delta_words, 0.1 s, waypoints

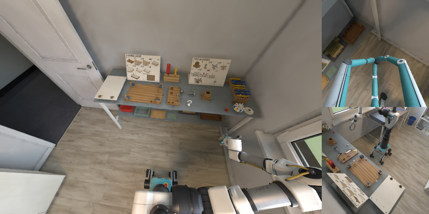R 591 1002 310, 33 88 35, 2 37 -93, 9, tips 0 -9 198, 11 4 199, -12 4 199. Base. Camera 1800, -1 82 57, 100 1 0

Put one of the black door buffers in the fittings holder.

R up 32 tipnear 1 close 9t500500500i495499498m505499498 B499499500
